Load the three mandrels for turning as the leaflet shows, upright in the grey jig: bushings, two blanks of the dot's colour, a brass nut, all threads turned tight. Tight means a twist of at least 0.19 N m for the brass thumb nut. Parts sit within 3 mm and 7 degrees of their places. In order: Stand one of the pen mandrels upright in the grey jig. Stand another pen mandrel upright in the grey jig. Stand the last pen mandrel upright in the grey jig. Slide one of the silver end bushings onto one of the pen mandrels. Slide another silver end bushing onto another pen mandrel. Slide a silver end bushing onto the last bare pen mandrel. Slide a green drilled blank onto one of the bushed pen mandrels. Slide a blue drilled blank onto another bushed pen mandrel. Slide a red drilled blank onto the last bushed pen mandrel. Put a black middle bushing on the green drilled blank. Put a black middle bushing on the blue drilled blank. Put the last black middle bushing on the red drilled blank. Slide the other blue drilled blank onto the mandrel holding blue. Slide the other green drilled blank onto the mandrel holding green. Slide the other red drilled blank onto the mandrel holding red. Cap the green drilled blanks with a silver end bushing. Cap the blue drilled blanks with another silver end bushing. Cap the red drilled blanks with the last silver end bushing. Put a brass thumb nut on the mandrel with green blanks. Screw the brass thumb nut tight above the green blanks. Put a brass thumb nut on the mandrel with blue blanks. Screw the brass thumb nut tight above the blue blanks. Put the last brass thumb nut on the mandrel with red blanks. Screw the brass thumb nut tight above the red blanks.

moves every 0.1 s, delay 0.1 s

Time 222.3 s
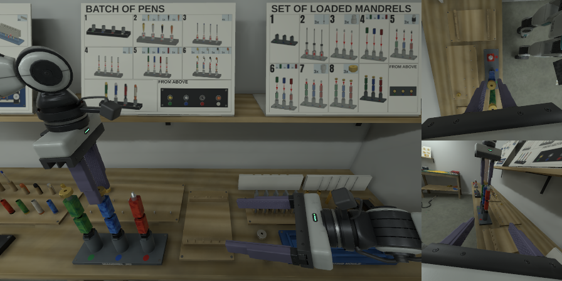C531 R516590318411534529531500595099e626522263 L441578327500600500521500402033e386514275 E504531

L500499500500443500500
L500500500500443500500e502493498
L500500500500443500500
L500500500500443500500
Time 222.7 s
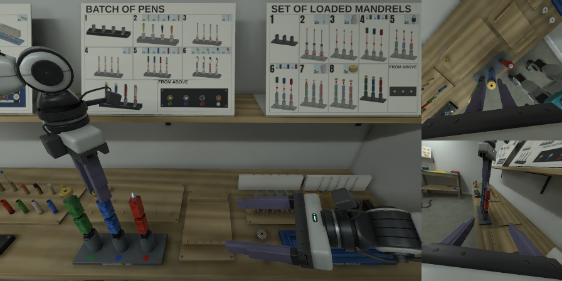C531 R516590318411534529531500595099e626522263 L441578327500600500588500452033e387511275 E504531

L500500500500443500500e502493498
L500500500500443500500
L500500500500443500500e503491497
L500500500500443500500
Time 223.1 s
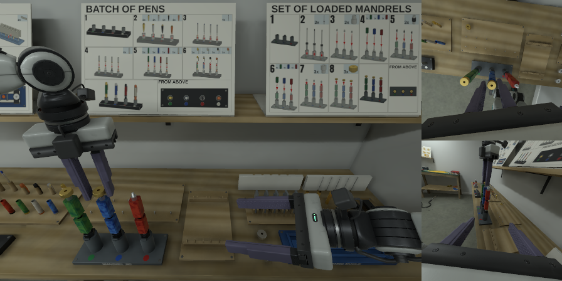C531 R516590318411534529531500595099e626522263 L441578327500600500593500536033e387508274 E504531

L500500500500443500500e500500500
L500500500500443500500
L500500500500443500500
L500500500500443500500
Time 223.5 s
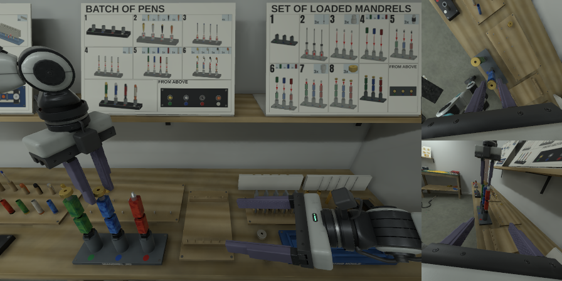C531 R516590318411534529531500595099e626522263 L441578327500600500534500594033e388507274 E504531

L500500500500442500500e503491497
L500500500501446500479
L500500500501467500500
L500500500500489500500
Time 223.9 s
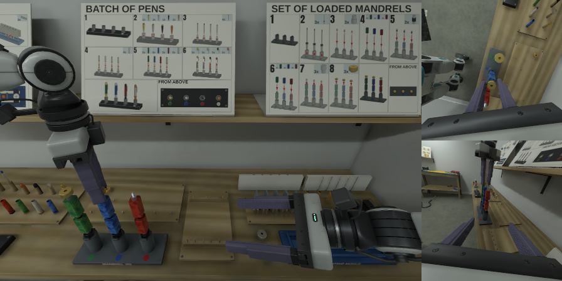C531 R516590318411534529531500595099e626522263 L441578327500600500452500588033e389504273 E504531

hold
hold
hold
L500500500500504500500
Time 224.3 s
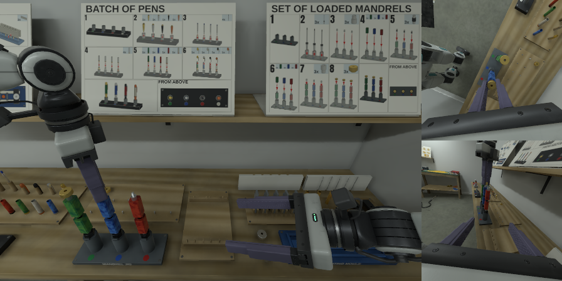C531 R516590318411534529531500595099e626522263 L441578327500600500443500582023e389504273 E504531

L500500500500524500500
L500500500500545500500e497506501
L500500500500555500500
L500500500500557500500e497507502
